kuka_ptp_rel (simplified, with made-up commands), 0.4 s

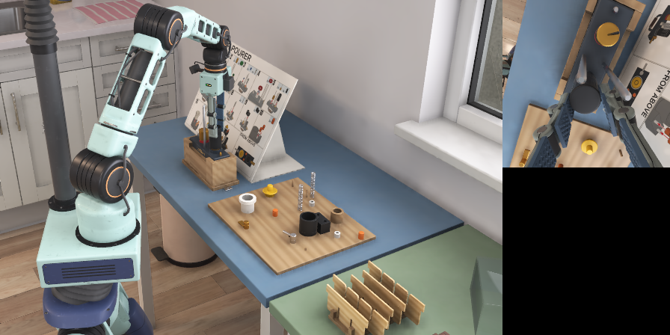R joints -46 32 16 84 -9 65 -86, 327 463 169, 0 1 -100, 50 87 0, 36. Torso joints 410. Base. Camera 188 -1323 1001, 12 87 -48, 99 -13 1

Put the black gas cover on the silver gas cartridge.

PTP_REL {A1 -3.42, A2 -0.73, A3 -4.99, A4 0.50, A5 3.02, A6 -0.61, A7 12.43}
GRIP(30.2)
